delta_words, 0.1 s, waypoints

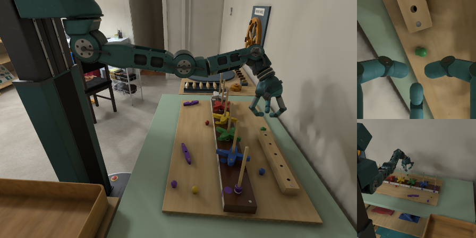R 350 390 679, 13 99 -5, -57 12 81, 24, tips 0 -20 137, 18 10 136, -18 10 137. Base. Camera 476, -1 51 86, 100 1 0

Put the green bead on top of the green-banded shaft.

R down 12 tipaway 0t500501499i500500499m500500500 B500500500
